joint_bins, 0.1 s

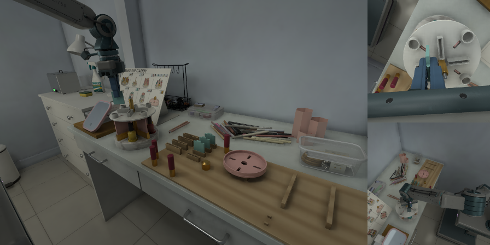R joints -66 49 -60 94 46 65 48, 544 249 212, 1 -1 -100, 81 59 0, 4. Torso joints 513. Base. Camera 177 -368 349, 72 59 -37, 61 -79 -7

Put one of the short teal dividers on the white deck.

132 131 131 123 129 128 127 1 128 128 128 128
